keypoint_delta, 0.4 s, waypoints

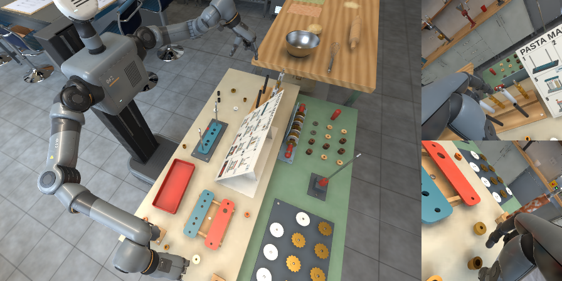R -163 812 -19, -3 99 -13, 98 0 -19, 19, tips 17 22 123, 26 71 124, 6 44 75, -13 40 67. L 128 530 793, 0 100 0, -98 0 20, 70, tips 17 13 122, 29 -102 124, 6 -44 75, -13 -40 68. Base. Camera 857, -4 85 53, 100 5 0

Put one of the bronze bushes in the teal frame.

R496518502507499501494499504t500505500i500497500m500500500r500500500 L500500500525500495475500505t500485501i498523500m500500500r500500500
